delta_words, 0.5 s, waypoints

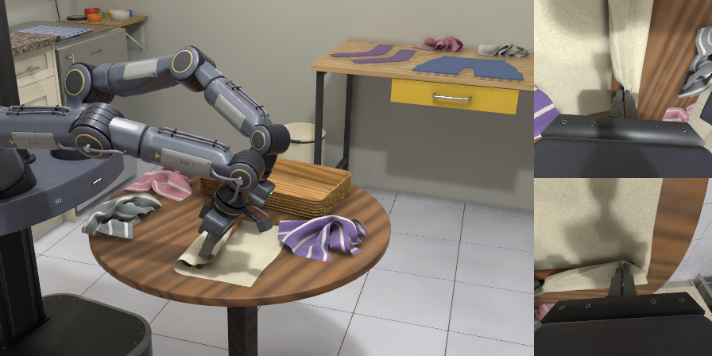R -132 696 1242, -40 90 16, -36 0 -93, 2. L -80 690 1405, -39 91 15, -85 -42 33, 2. Camera 731, 0 39 92, 100 0 0

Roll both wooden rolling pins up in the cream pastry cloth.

R up 2 near 1 tipaway 0 open 39 L right 3 up 5 near 1 tipaway 0 open 22
